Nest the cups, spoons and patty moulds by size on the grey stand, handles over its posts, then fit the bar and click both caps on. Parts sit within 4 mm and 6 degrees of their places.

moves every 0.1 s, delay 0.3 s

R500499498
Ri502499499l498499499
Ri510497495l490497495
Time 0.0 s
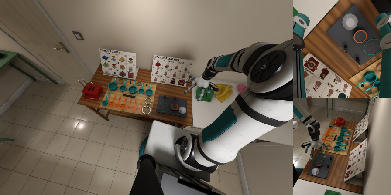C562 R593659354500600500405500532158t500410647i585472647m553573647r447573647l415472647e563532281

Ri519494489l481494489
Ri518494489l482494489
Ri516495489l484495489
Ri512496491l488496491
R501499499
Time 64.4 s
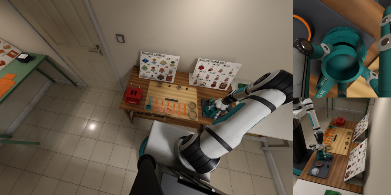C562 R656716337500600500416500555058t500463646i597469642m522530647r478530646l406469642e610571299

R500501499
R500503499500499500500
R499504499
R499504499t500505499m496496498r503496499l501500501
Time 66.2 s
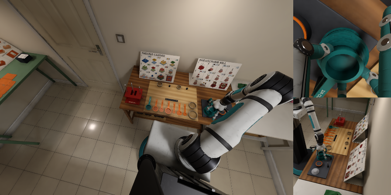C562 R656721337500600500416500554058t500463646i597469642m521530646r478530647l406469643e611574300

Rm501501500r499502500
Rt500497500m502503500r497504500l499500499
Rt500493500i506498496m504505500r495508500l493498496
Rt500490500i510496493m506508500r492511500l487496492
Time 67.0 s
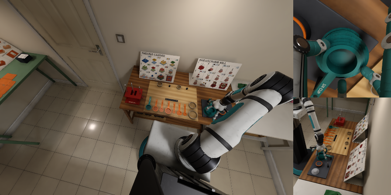C562 R656721337500600500416500554078t500453647i604466637m527537647r472539646l398467638e611574300

Ri504499496
Ri503499497
R499500499i502499498
hold
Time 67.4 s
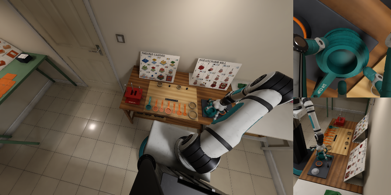C562 R656721337500600500416500554083t500451647i610465632m529540647r471540646l388463630e611574300

R499497499i504499496
R499492500
R500484500
R500478499i502499498
R499480499
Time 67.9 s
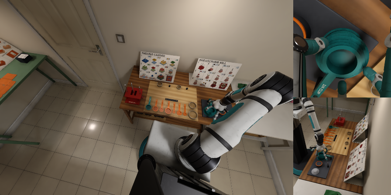C562 R656721337500600500416500554083t500451647i609464632m529540647r471540646l388464630e611574300

R499485499
R499492499i504499496
hold
hold
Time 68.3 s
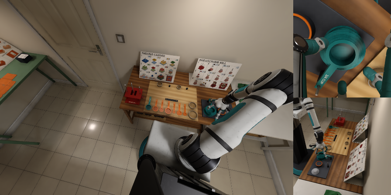C562 R656713337500600500416500554083t500451647i610464632m529540647r471540646l388464630e609569298

hold
Rt500498501m502502501r499501501
Rt500488503m507510503r493509503
Rt500477503m513517502r485521503
Rt500467500m519527500r482524501
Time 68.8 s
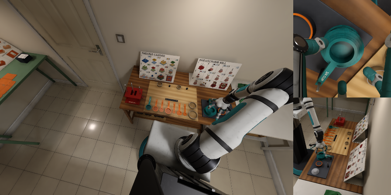C562 R656712337500600500416500554083t500451647i610465632m529540647r471540646l388464630e609568298

Rt500473497i502499497m518524497r484523497
Rt500484497r490514497
Rt500492498
Ri502499498r498503499
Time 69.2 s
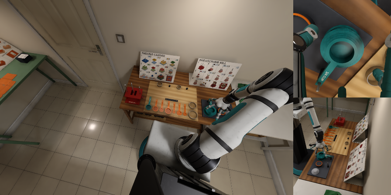C562 R656712337500600500416500554139t500421650i610465632m545562650r455562650l388464630e609568298

Ri502499498
Rt500501500
R498495500t500505500i505499496m498497500r502497500
R494488500501499500500t500509500m496494500r504494500
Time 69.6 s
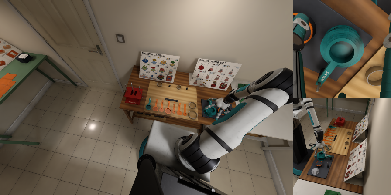C562 R656712337500600500416500554158t500409647i608465633m553572647r447573647l388464630e609568298

R484487501500498500500t500510500i504499496m494492500r505492500
R472492503500497500500t500510500m494492500r506492500
R461499506500497500500t500508500m494492500r506492500
R453503507500497500500t500506500m494492500r506492500
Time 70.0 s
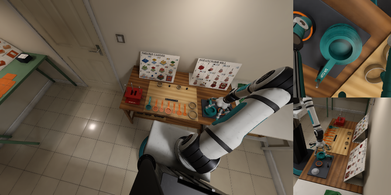C562 R654709337500600500415500553152t500416647i612464630m550568647r451568647l388464630e607566297

R448505507500496500500t500505500m493491500r506492500
R447505507500496500500t500506500m493491500r506492500
R447505507500497500500t500506500m493491500r506492500
R448505507500497500500t500507500m494491500r506492500
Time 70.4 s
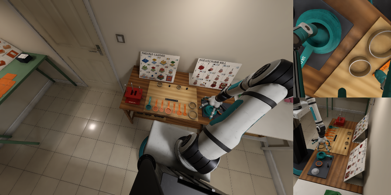C562 R637709340500600500413500549128t500427647i613464629m542558647r458558647l388464630e600561300

R448506507500496501500t500508500m494491500r506491500
R448506507501496501500t500508500m493491500r506491500
R449505507501497501500t500508500m493491500r507491500
R449505506500497501500t500508499m493490496r507491498
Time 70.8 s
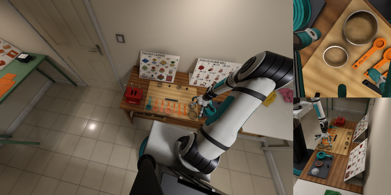C562 R615711344501600500411501545106t500435647i613464629m534547647r465548647l388464630e590558306

R448505506500497500500t500508499m493490492r507491494
R448505507500496500500t500509500m493491490r507491491
R449505507500496501500t500510500m494492490r506491489
R449506507500496501500t500511496m494492493r506492491
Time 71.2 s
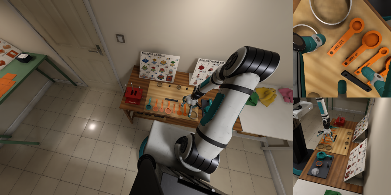C562 R593714347500600500408501540080t500445647i613464629m526535645r473537646l388464630e579557311

R449506507501497501500t500511491m494492496r506492494
R449505506501497501500t500511488m495493498r506491497
R449505506500497501500t500510490r503495499
R449505507500496501500t500510495r503496500
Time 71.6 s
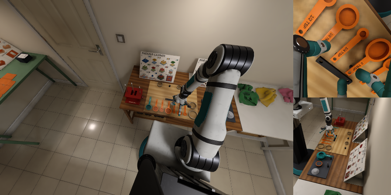C562 R570717351501600500406501535053t500458644i613464629m518524634r481526634l388464630e566558317

R449505507500496501500t500508498m499499500
R449505506500496501500t500507499
R449505507500497501500t500496502
R449505507501497500500t500502497i497501503m497495497r503496497l501500501
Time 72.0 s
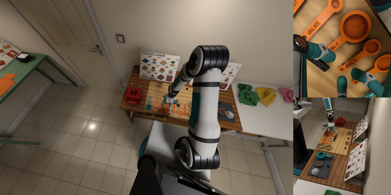C562 R548719355501600500405501530034t500472633i613464629m514519632r486519633l388464630e551560320

R450506506501496500500t500503500i500499500m500499500r500499500l499500499
R452505506500496501500m501501501r500501501
R458505505500497501500t500502501i501499499r499502501
R466505505500497501500m501501501l498499498
